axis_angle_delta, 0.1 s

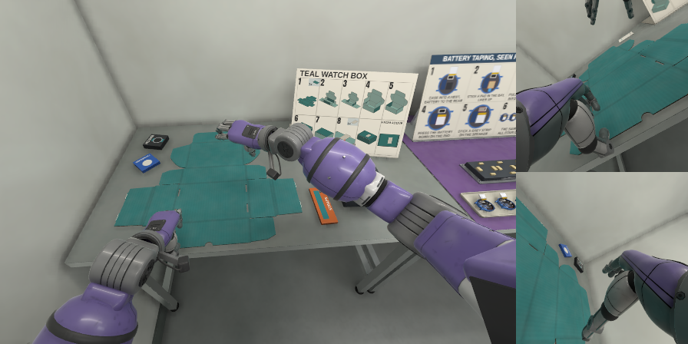R 620 -111 1002, 65 7 -76, 45 77 46, 96, tips 15 -12 123, 21 106 124, 4 106 125, -13 107 122. L 426 94 892, 17 -4 -98, -96 20 -17, 22, tips 16 -21 107, 17 -73 108, 6 -43 74, -10 -40 67. Base. Head -17 46. Camera 113 -24 1407, 67 -21 -72, -29 -96 0

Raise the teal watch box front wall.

right position: -0.9 0.1 -0.8; rotation: -0.09 1.00 0.00 11.9; thumb: 0.0 0.0 0.0; index: 0.0 0.0 0.0; middle: 0.0 0.0 0.0; ring: 0.0 0.0 0.0
left position: 0.0 0.0 0.0; thumb: 0.0 0.0 0.0; index: 0.0 0.0 0.0; middle: 0.0 0.0 -0.1; ring: 0.0 0.0 0.0
base: 0.0 0.0 0.0
